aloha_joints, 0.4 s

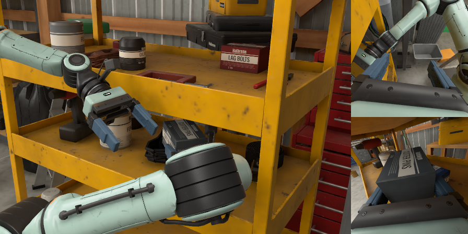R joints -103 -39 -106 115 63 32 40, 420 -170 105, 61 79 -10, 79 -61 0, 89. L joints 17 19 68 115 22 31 102, 208 -173 211, -12 -87 -49, -98 17 -7, 94. Torso joints 255. Camera -340 -656 504, 78 53 -33, 57 -82 1
[0.302, 0.324, 1.191, 2.011, 0.386, 0.543, 1.773, 1.00, -1.792, -0.688, -1.849, 2.015, 1.105, 0.564, 0.692, 0.95, 0.255]

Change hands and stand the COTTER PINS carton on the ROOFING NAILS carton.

[0.304, 0.323, 1.193, 2.013, 0.388, 0.543, 1.771, 1.00, -1.991, -0.696, -1.887, 1.885, 1.212, 0.317, 0.704, 0.84, 0.255]
